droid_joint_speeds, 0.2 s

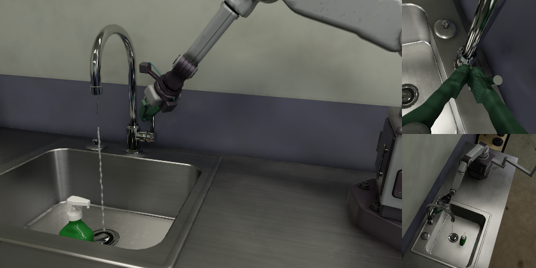R joints -4 67 75 71 -17 125, 655 -14 126, 69 -23 -68, -31 -95 1, 0. Camera 150 673 336, 41 -86 -29, -89 -45 5

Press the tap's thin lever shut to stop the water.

[0.10, 0.00, -0.03, -0.04, 0.07, -0.04, 0.99]
